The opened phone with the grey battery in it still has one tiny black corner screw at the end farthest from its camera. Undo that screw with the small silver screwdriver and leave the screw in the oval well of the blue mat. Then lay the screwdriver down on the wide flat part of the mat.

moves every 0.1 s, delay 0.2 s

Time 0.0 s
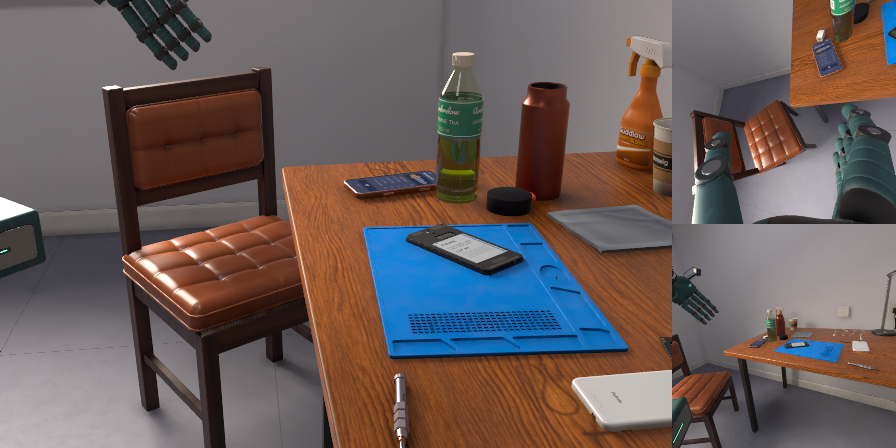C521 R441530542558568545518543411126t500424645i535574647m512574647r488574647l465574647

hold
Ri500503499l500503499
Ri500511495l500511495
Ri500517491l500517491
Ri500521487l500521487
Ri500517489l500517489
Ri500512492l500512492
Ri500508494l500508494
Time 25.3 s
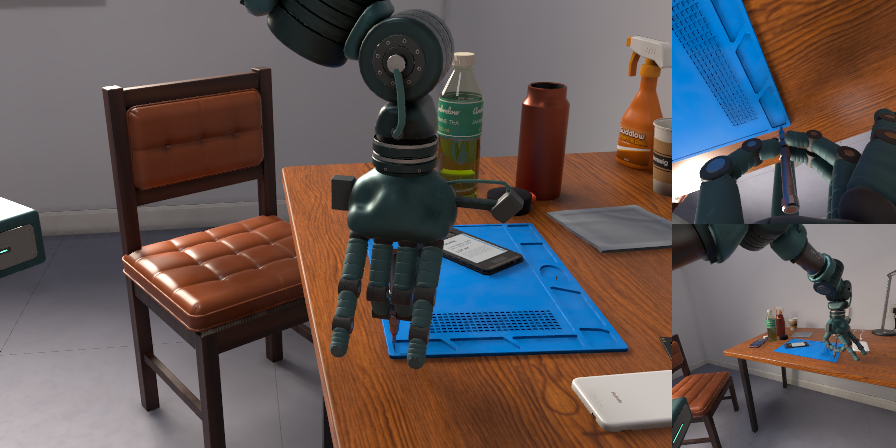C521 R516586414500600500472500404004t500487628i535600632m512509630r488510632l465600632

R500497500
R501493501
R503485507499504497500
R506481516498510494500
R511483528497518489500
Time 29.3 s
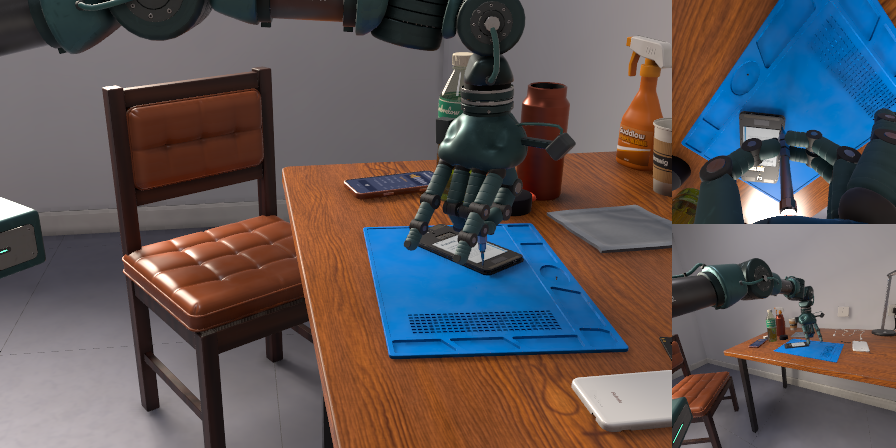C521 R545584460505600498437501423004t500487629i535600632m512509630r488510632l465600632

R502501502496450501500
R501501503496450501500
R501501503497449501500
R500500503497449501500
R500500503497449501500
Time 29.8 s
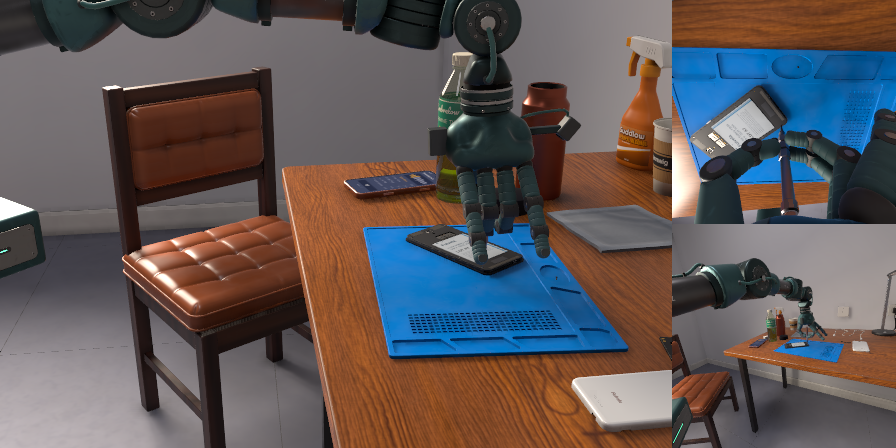C521 R546584461507600496517495402005t500487629i535600632m512509630r488510632l465600632

R500500503497450501500
R500500502498450502500
R499500501498450502500
R498500501498449502500
R498500501499451501500
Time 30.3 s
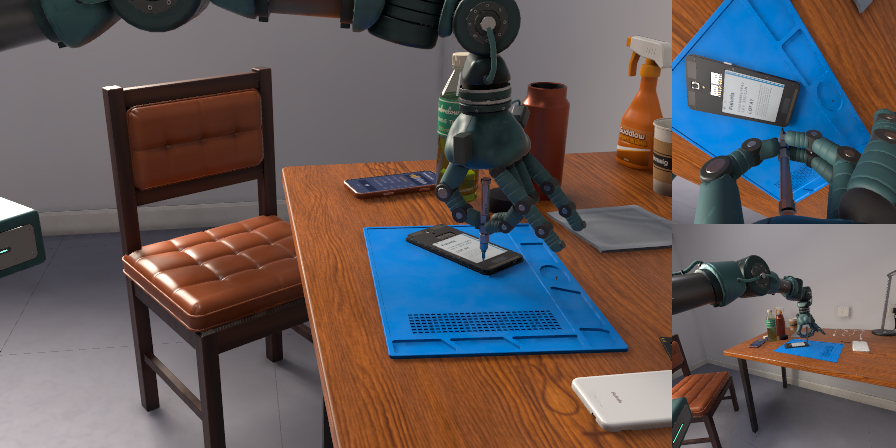C521 R546584462507600498586493450005t500486629i535600632m512509630r488510632l465600632

R498501501499457501500
R499500500500467500500
R499500500500480500500
hold
hold
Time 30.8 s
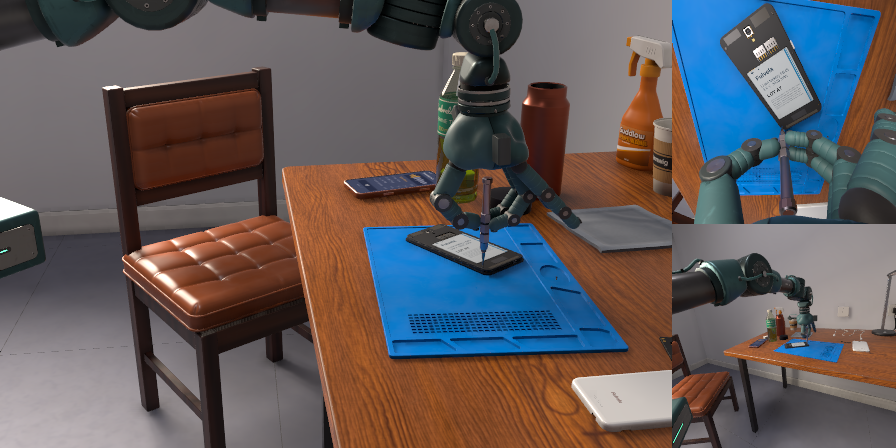C521 R545584463507600501598493519005t500486629i535600632m512509630r488510632l465600632

hold
R500499500t500501500i500503498m500498501r500499499l500503497
R500498500m500496501
hold
R500498500t500503498m500500499r500497498
R500498500t500508495i500497503m500497497r500493496l500500499
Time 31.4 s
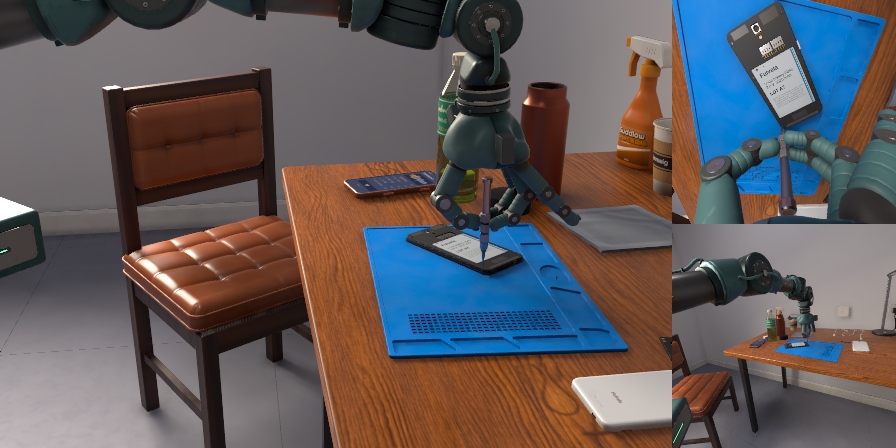C521 R545584463506600501597493522004t500486629i535602630m512507631r488510631l465600632

Rt500512492i500494505m500494495r500489494l500497502
Rt500513492i500494505m500493495r500488493l500495504
Ri500494505m500495497r500487493l500495504
Rt500513492i500494505m500497499r500486492l500497502
Ri500494505r500485492l500498502
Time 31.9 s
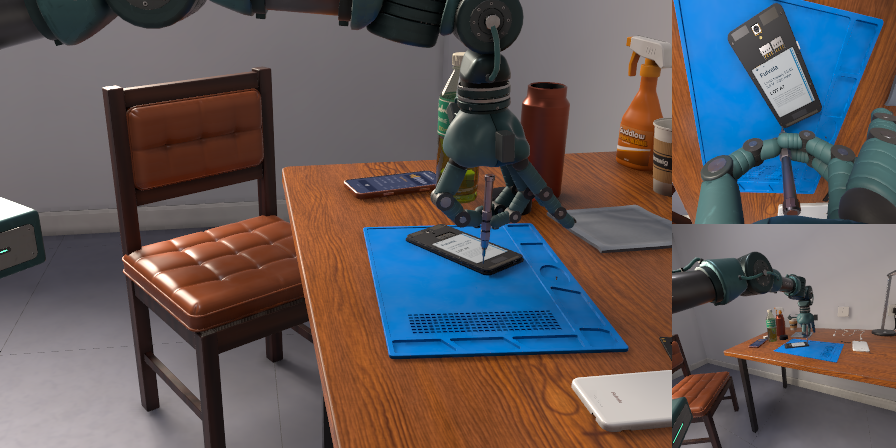C521 R545583463506600501597493522000t500488629i535597634m512501626r488511632l465593637

Ri500494504m500497499l500498501
hold
Ri500497502r500484491
Ri500496503
R499501499501500499500
